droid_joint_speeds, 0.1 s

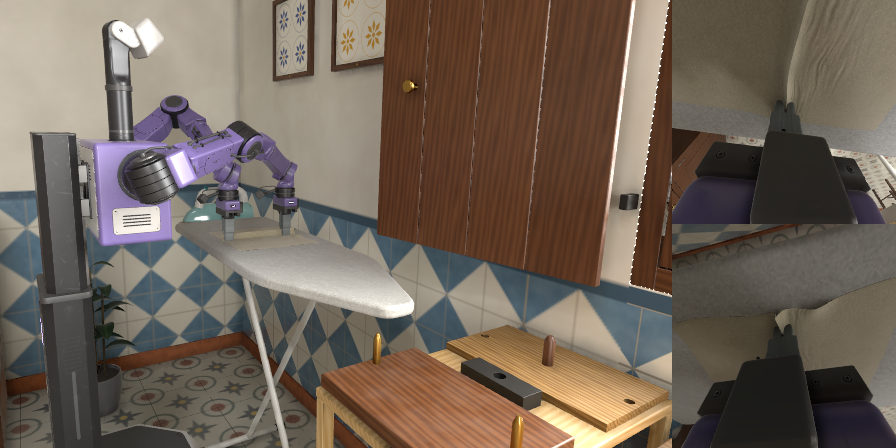R joints 112 -18 39 50 -9 -80 69, 567 73 133, 1 0 -100, -2 -100 0, 2. L joints 132 24 48 125 -49 -63 95, 365 76 133, 0 0 -100, -1 -100 0, 3. Torso joints 705. Base. Camera -192 -1409 476, 54 82 -19, 84 -54 2

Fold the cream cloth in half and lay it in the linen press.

[0.01, 0.00, 0.00, 0.00, 0.00, 0.00, 0.00, 1.00, -0.38, 0.30, 0.35, 0.02, -0.23, -0.46, 0.35, 1.00, -0.003, 0.000, 0.000, 0.00]
